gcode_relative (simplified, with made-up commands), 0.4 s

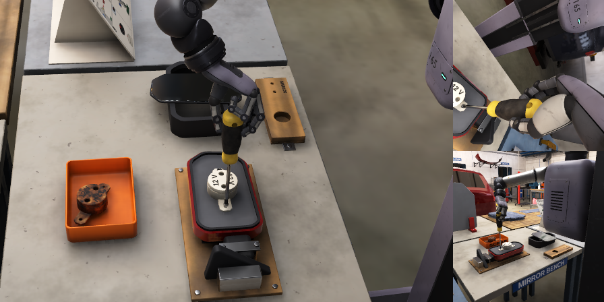R 456 14 231, 9 31 -95, -98 20 -3, 25, tips 13 18 105, 20 56 106, 5 56 105, -8 36 47. Base. Camera 665 871 969, -17 -73 -67, -98 18 6

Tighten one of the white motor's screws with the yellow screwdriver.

G91 G1 X0.4 Y1.3 Z8.9 A0.3 B0.0 C-31.4 S10.8
